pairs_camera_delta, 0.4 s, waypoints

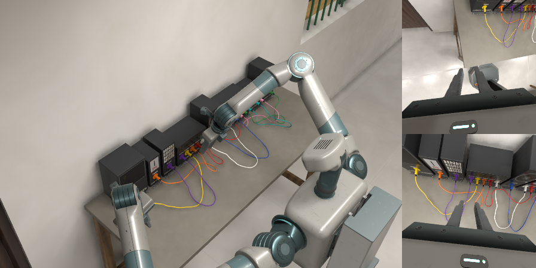R 22 59 1925, -28 51 81, 68 -50 54, 33. L -194 317 1505, 8 53 85, 66 -66 35, 34. Base. Camera 1580, 2 -73 -69

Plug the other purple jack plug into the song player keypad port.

R: position x=+14 y=-3 z=-21 rotation rx=-0.2 ry=+0.4 rz=-0.3 | L: position x=+0 y=+0 z=+0 rotation rx=-0.1 ry=-0.1 rz=+0.0 | base forward=+0 left=+0 turn_left=+0.0
